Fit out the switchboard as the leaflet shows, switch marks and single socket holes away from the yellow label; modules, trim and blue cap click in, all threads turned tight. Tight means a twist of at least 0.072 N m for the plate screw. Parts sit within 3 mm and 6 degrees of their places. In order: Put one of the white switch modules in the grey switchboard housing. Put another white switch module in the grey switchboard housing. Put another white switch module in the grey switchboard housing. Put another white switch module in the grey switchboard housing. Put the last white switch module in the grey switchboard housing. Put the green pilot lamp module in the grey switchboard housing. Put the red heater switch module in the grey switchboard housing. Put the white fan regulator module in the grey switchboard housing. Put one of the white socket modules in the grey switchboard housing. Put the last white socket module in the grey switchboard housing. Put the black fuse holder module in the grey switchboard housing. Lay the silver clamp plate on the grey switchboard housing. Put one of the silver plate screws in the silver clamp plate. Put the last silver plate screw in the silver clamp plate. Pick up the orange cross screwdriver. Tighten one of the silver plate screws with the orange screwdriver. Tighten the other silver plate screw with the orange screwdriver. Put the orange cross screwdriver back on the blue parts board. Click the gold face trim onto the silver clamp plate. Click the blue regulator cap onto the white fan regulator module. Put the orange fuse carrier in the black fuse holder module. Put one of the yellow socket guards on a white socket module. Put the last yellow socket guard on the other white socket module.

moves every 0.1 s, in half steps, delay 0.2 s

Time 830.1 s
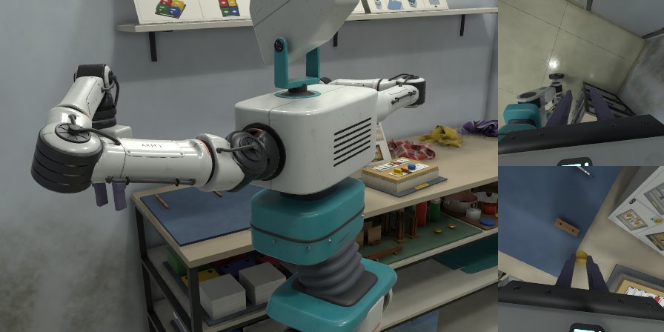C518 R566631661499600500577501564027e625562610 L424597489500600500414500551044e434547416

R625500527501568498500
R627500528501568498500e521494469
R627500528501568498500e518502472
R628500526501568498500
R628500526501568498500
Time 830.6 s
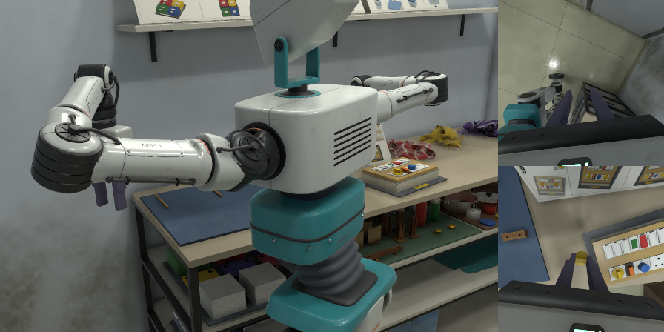C518 R602631668499600500600501504027e633559599 L424597489500600500414500551044e434547416

R627500528501566498500
R627500528501566498500
R625500527501566498500
R611504525501560498500e475518539
R590510521501548496500
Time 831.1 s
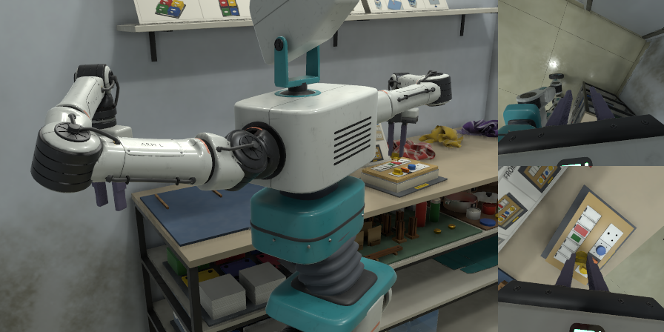C518 R637631675499600500582501443027e631559601 L424597489500600500414500551044e434547416

R560516515501532496500
R531522509501516496500
R510522507501506498500
hold
R499502502
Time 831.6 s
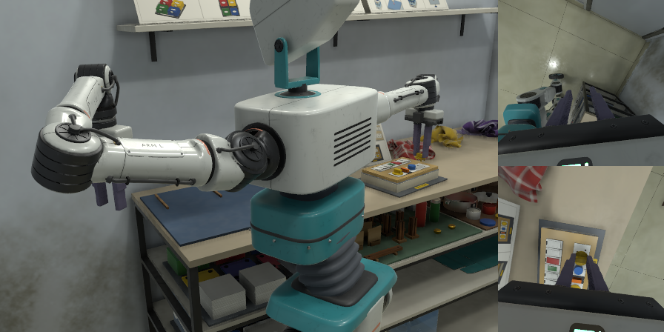C518 R654635678500600500559500419027e625563610 L424597489500600500414500551044e434547416

hold
hold
R500500500
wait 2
R500510500
R500520500
R500520500
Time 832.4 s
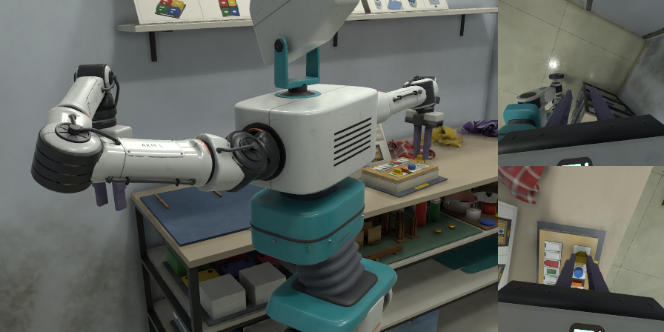C518 R655636679500600500559500419027e625564610 L424597489500600500414500551044e434547416

R500512500
R500506500
R500506500
hold
hold
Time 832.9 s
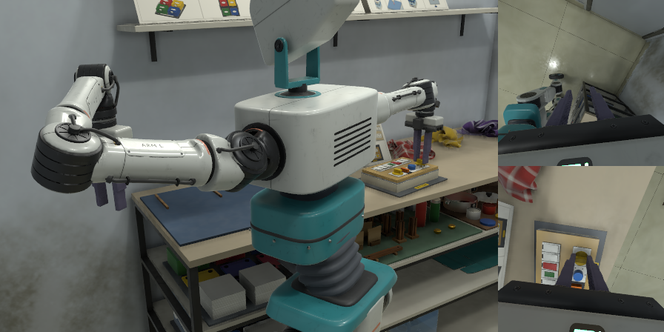C518 R655640679500600500559500419027e625565610 L424597489500600500414500551044e434547416

hold
R500504500
R500508500
R500510500
R500510500
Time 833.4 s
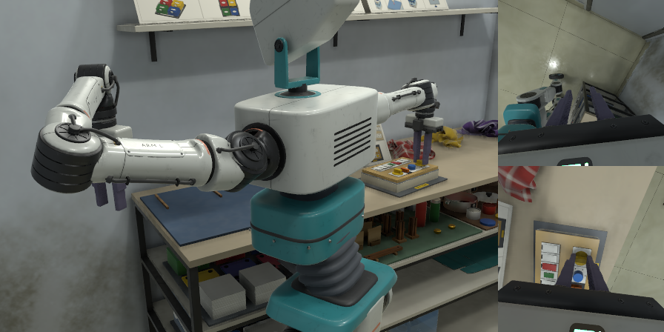C518 R655641679500600500559500419027e624565611 L424597489500600500414500551044e434547416

R500506500
hold
hold
R500504500500500500513
hold
hold
